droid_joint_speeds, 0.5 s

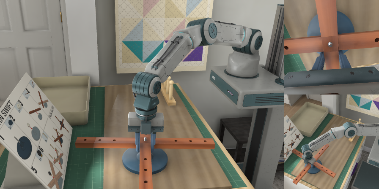R joints -33 72 17 43 -18 66 -36, 608 448 889, 0 0 -100, -99 15 0, 36. Torso joints 585. Base. Camera 734 1203 1418, -14 -91 -40, -99 14 1

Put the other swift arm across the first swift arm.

[0.00, 0.01, 0.00, -0.01, 0.00, 0.00, 0.00, 1.00, 0.000, 0.000, 0.000, 0.000]
